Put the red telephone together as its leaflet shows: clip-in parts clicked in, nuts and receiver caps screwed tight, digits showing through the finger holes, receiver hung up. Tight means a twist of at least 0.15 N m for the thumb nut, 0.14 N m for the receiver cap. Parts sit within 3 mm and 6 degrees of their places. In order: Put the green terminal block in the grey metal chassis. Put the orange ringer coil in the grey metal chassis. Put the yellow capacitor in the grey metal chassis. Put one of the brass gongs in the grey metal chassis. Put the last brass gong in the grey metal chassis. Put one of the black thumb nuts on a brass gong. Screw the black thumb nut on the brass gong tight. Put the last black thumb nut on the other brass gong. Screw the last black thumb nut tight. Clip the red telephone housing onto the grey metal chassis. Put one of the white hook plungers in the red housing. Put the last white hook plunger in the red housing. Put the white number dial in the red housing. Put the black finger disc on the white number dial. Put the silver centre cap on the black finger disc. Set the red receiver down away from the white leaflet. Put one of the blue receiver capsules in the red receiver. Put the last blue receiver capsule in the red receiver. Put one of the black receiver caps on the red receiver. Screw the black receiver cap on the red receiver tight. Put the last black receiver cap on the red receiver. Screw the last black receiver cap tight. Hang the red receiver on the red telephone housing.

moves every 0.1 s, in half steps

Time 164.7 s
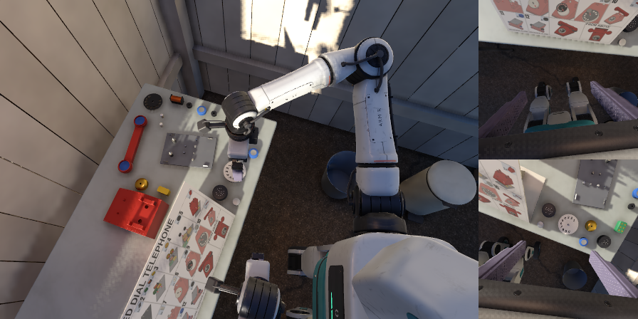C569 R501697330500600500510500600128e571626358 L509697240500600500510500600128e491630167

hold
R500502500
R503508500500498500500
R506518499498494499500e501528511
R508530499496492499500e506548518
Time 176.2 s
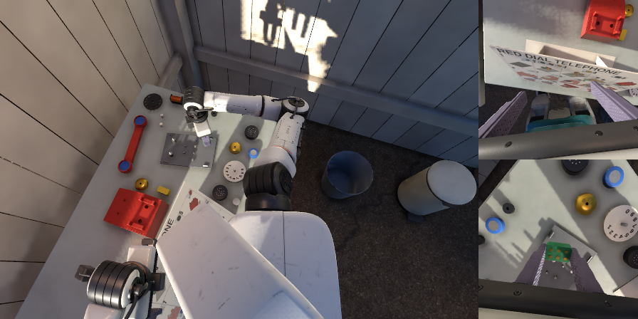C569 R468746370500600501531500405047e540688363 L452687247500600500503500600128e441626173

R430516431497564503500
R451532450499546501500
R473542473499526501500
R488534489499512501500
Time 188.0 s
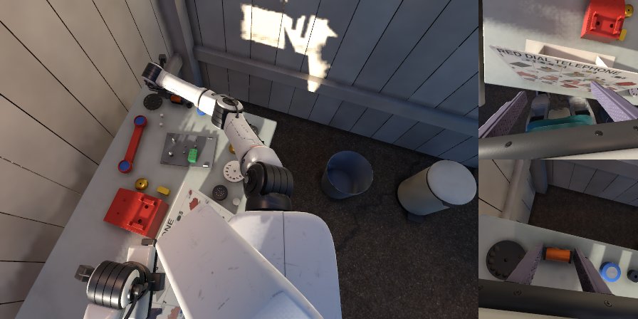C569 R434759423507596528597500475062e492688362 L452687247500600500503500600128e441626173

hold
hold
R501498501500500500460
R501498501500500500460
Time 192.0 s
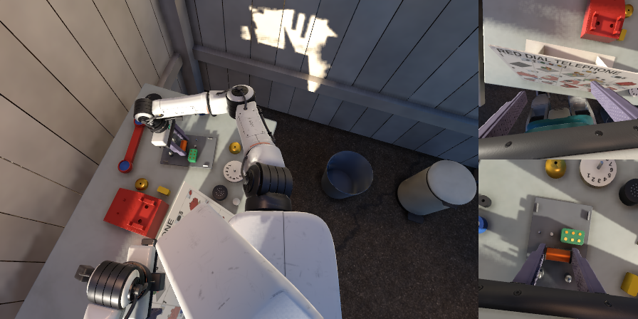C569 R447754364529596496488500401051e503682368 L452687247500600500503500600128e441626173

R500514500
R500512500
hold
hold
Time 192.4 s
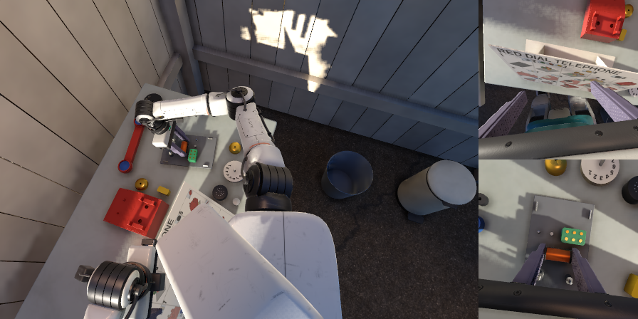C569 R447757364529596496488500401051e502683368 L452687247500600500503500600128e441626173

hold
R500512500
R501518499
R501524499
R501528499
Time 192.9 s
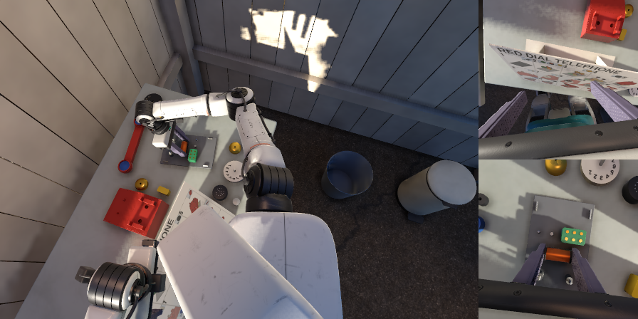C569 R447757364529596496488500401051e502683368 L453687247500600500503500600128e441626173

R503530500
R503532500
hold
R501528499
R501520499
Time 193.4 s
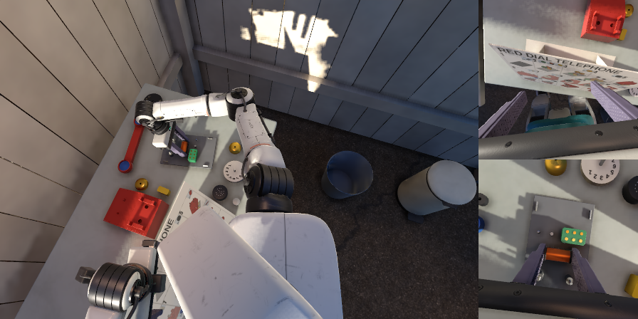C569 R447757364529596496488500401051e502684368 L453687247500600500503500600128e441626173

R500512500
R500506500
R500502500
hold
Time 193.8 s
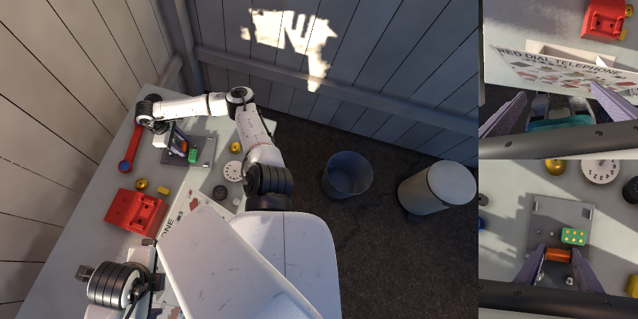C569 R447757364529596496488500401051e502683368 L452687247500600500503500600128e441626173

hold
R500502500500500500515
hold
hold
hold
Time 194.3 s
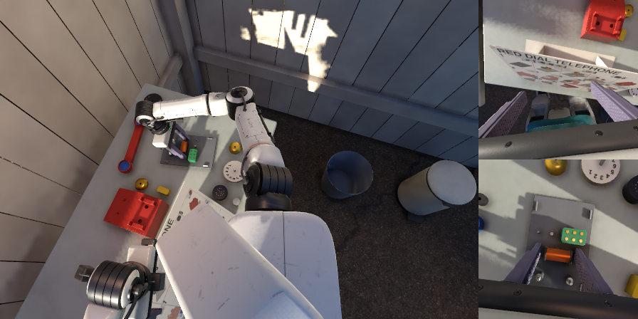C569 R447757364529596496488500401066e502683368 L452687247500600500503500600128e441626173

hold
hold
R499472499
R497444492500502503500
R484436467503508508500
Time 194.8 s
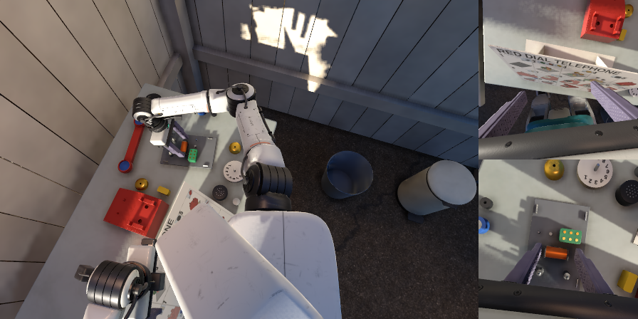C569 R447751363528596496487500401066e503681369 L452687247500600500503500600128e441626173

R471446436505512513465
R463462415505516515500
R460478407504518517500
R457488404505518518500e471516487
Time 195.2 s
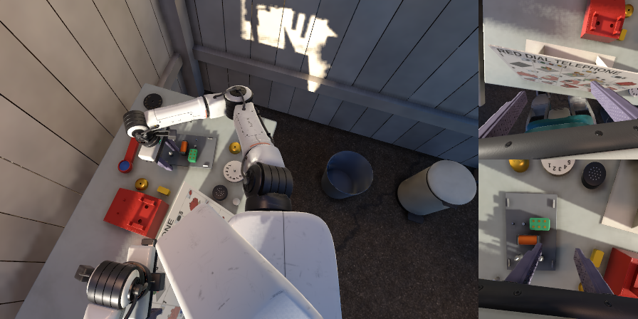C569 R438742344515599498474502403053e500682368 L452687247500600500503500600128e441626173

R456496403505518518500e467514486
R457506404502518518500
R462518411501516517500
R473536438501510511500
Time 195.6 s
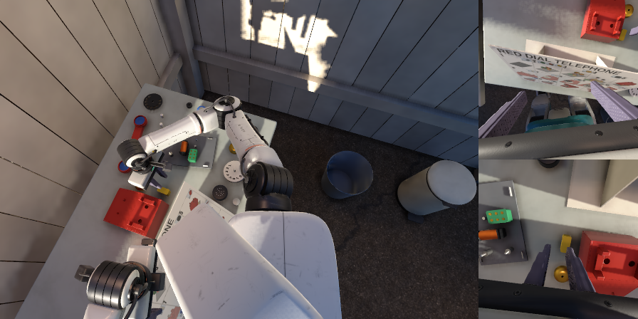C569 R430743326503600500463501407031e493688363 L452687247500600500503500600128e441626173

R486548468500506506500
R494536489
R500514497499500501500
hold
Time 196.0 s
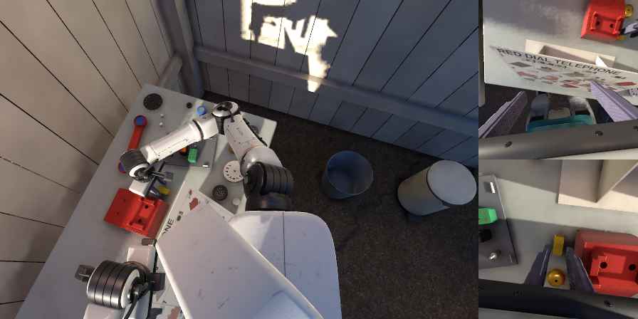C569 R428750322500600500461500408031e492692361 L452687247500600500503500600128e441626173

hold
R500522503
R500542503500498500500
R500544500
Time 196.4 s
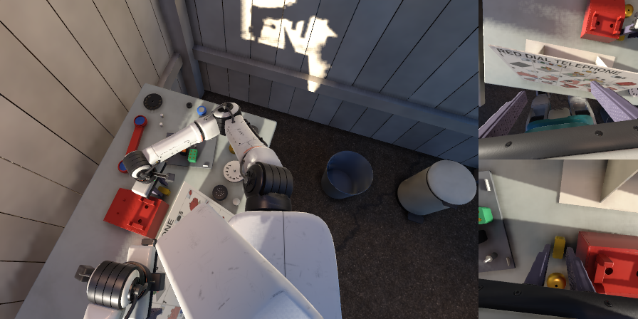C569 R428756322500600500462500408031e493693360 L452687247500600500503500600128e441626173

R499534499
R500524500
R500518500
R500510500
